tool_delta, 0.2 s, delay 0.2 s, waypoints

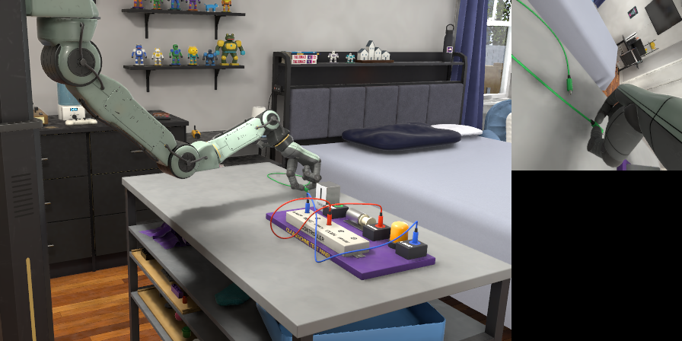R 179 513 1776, 13 94 -32, 93 0 37, 1, tips 22 41 128, 25 67 130, 8 54 76, -14 51 67. Base. Camera 536, 1 24 97, 100 -2 0

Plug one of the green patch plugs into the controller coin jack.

R493478505494500484499t501511495i502490494m500500500r500499500 B500500500
